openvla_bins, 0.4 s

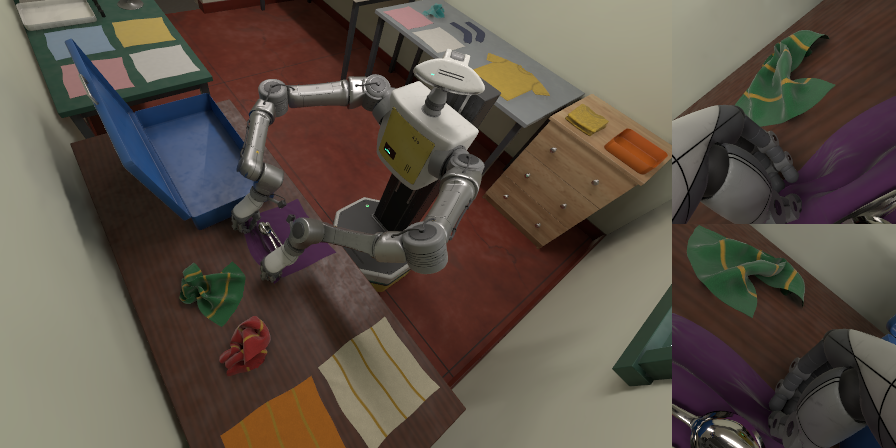R -319 14 1109, -12 52 85, -81 44 -39, 1, tips 18 45 131, 24 60 133, 6 64 133, -11 62 132. L -210 162 1033, -13 52 85, 81 -44 39, 10, tips 17 -39 133, 25 -66 134, 7 -65 134, -11 -44 70. Base. Camera 1776, 14 -53 -84

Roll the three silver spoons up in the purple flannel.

130 126 129 128 128 128 0 131 143 121 127 119 124 128 123 126 128 128 128 130 127 130 128 128 128 0 130 113 120 126 137 125 127 136 125 128 128 125 128 128 128
